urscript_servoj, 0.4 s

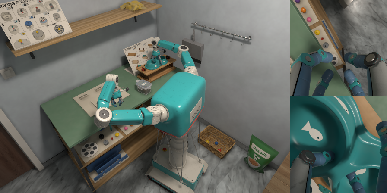R joints 78 73 -60 62 -88 99 112, 541 -510 149, 1 1 -100, 27 96 1, 24, tips 0 -17 122, 76 0 121, 0 20 123, -79 0 121. L joints 96 79 -60 120 -64 101 -109, 368 272 239, 0 -1 -100, -100 -8 0, 29, tips 0 21 123, 21 0 123, 0 -21 123, -21 0 123. Torso joints 351. Base. Camera -463 984 1167, 48 -60 -64, -81 -58 -7
servoj([1.3671, 1.2700, -1.0518, 1.0836, -1.5315, 1.7211, 1.9616]) # right
rq_move(207) # right
set_thumb([0.000, -0.017, 0.122]) # right
set_index([0.076, 0.000, 0.121]) # right
set_middle([0.000, 0.020, 0.123]) # right
set_ring([-0.079, 0.000, 0.121]) # right
servoj([1.6714, 1.3808, -1.0489, 2.0893, -1.1227, 1.7580, -1.9072]) # left
rq_move(197) # left
set_thumb([0.000, 0.021, 0.123]) # left
set_index([0.021, 0.000, 0.123]) # left
set_middle([0.000, -0.021, 0.123]) # left
set_ring([-0.021, 0.000, 0.123]) # left
set_torso([0.351])
set_base([0.000, 0.000, 0.0000])

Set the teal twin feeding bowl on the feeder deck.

rq_move(206) # right
set_thumb([0.000, -0.019, 0.123]) # right
set_middle([0.000, 0.022, 0.123]) # right
set_index([0.022, 0.000, 0.123]) # left
set_ring([-0.022, 0.000, 0.123]) # left
set_base([0.000, 0.000, 0.0002])
